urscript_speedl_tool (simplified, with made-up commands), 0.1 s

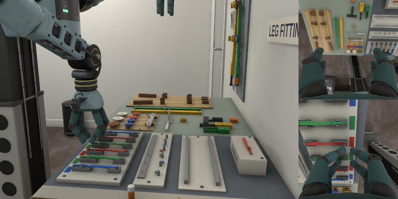R -170 277 750, 0 100 0, -99 0 14, 8, tips 19 -12 131, 19 12 131, -19 12 131, -19 -26 136. L 61 -79 1083, 0 100 0, -13 0 -99, 112, tips 19 66 131, 19 -66 131, -19 -66 131, -19 66 131. Base. Camera 316, 0 23 97, 100 1 0

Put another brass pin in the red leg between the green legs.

right: speedl(in_tool([0.030, -0.099, -0.036, 0.00, 0.00, 0.00]), a=5)
right: rq_move(237)
right: set_thumb([0.000, 0.000, 0.000])
right: set_index([0.000, 0.000, 0.000])
right: set_middle([0.000, 0.000, 0.000])
right: set_ring([0.000, 0.012, -0.006])
left: speedl(in_tool([-0.005, -0.002, -0.002, 0.00, 0.00, 0.00]), a=5)
left: rq_move(0)
left: set_thumb([0.000, 0.000, 0.000])
left: set_index([0.000, 0.000, 0.000])
left: set_middle([0.000, 0.000, 0.000])
left: set_ring([0.000, 0.000, 0.000])
set_base([0.000, 0.000, 0.00])
